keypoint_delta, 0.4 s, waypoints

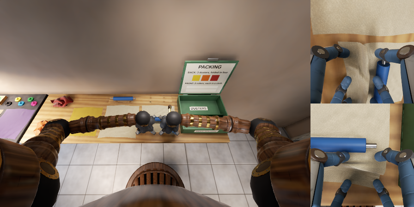R 96 845 359, 0 96 26, 70 19 -69, 85, tips 0 -52 179, 52 0 179, 1 52 179, -53 -1 179. L -66 845 364, 0 96 27, -70 -19 68, 86, tips 0 52 179, 52 0 179, 0 -53 179, -52 0 179. Base. Head 0 56. Camera 873, 0 83 56, 100 0 0

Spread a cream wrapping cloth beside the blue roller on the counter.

R500504511526515456476493502t500516496i478500494m499480495r521501494 L499503512525517454477494498t500484496i480500495m500520495r520500495 B500500500
